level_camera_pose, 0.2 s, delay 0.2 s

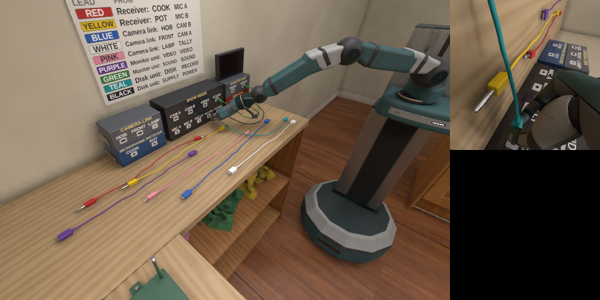R -49 497 889, -58 56 59, -70 1 -71, 3, tips 15 35 125, 15 62 126, 7 45 64. Base. Camera 540, 0 62 79, 100 0 0
R488624472442556559430501429003t500500500i500500500m500500500 B500500500

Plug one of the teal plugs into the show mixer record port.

R486625474441556559429498430000t501513496i502488496
